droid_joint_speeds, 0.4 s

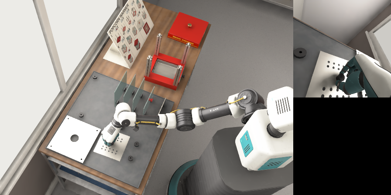R joints 48 6 55 31 -75 -48, 651 -213 31, 0 0 -100, 73 68 0, 6, tips 15 32 125, 15 62 126, 6 44 74, -10 40 66, -22 39 60. Torso joints 342. Base. Camera 671 426 1583, -14 -50 -86, -99 13 8

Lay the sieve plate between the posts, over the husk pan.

[0.00, 0.01, 0.06, 0.00, -0.05, 0.03, 1.00, 0.004, 0.039, -0.014, 0.006, -0.037, -0.014, 0.000, 0.000, -0.012, 0.000, 0.000, -0.012, 0.002, 0.001, -0.010, 0.000, 0.000, 0.000, 0.000]
